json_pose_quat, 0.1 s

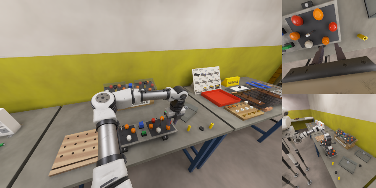R 592 -332 105, 0 1 -100, 0 -100 -1, 36. Base. Camera 256 -26 582, 81 -25 -53, -29 -96 0
{"arm": {"position": [0.592, -0.332, 0.105], "rotation": [0.003, -1.000, 0.001, 0.000], "gripper": 0.036}, "base": [0.000, 0.000, 0.000]}

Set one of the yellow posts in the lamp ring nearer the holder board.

{"arm": {"position": [0.585, -0.390, 0.101], "rotation": [0.000, -1.000, 0.001, -0.001]}}
